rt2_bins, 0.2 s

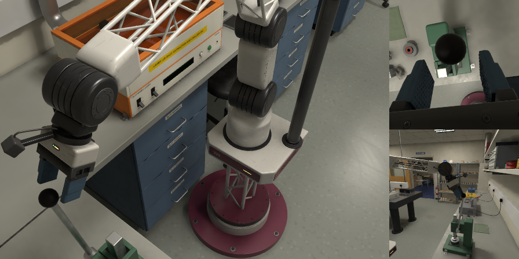R 913 90 1381, 51 0 -86, 0 -100 0, 57. Camera 1088 545 1984, -53 -42 -73, -62 78 0

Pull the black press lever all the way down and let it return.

0 145 128 117 128 128 128 100
